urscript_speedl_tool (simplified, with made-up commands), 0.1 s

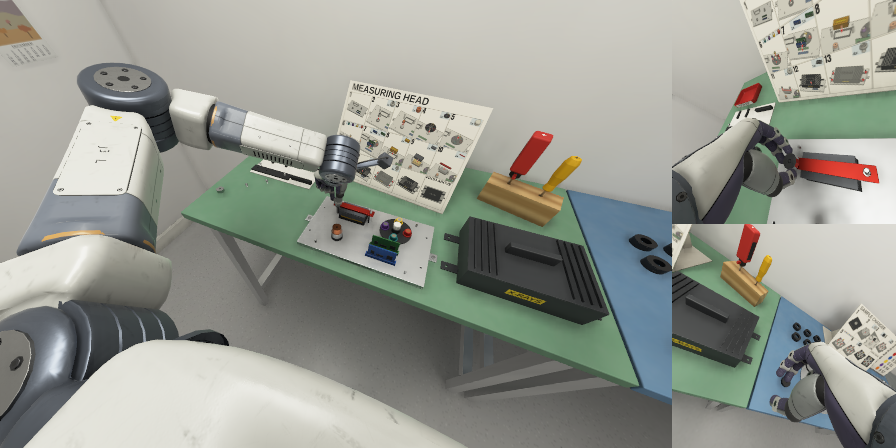R 554 319 62, 0 100 0, 57 0 82, 28, tips 15 26 125, 24 68 125, 7 68 125, -10 40 66, -21 40 59. L 1 435 472, 0 100 0, 19 0 -98, 17, tips 15 -30 124, 24 -65 125, 6 -58 126, -10 -40 66, -21 -39 59. Base. Head 23 49. Camera 507, 0 76 66, 100 0 0

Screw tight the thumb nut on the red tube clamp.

right: speedl(in_tool([0.000, 0.000, 0.000, 0.00, 0.00, 0.00]), a=5)
right: rq_move(182)
right: set_thumb([0.000, 0.000, 0.000])
right: set_index([0.000, 0.000, 0.000])
right: set_middle([0.000, 0.000, 0.000])
right: set_ring([0.000, 0.000, 0.000])
right: set_little([0.000, 0.000, 0.000])
left: speedl(in_tool([0.006, -0.003, 0.000, 0.00, 0.00, 0.48]), a=5)
left: rq_move(252)
left: set_thumb([0.000, -0.009, -0.003])
left: set_index([-0.004, 0.013, -0.001])
left: set_middle([0.000, 0.000, 0.000])
left: set_ring([0.000, 0.000, 0.000])
left: set_little([0.000, 0.000, 0.000])
set_base([0.000, 0.000, 0.00])
set_head([0.00, 0.00])
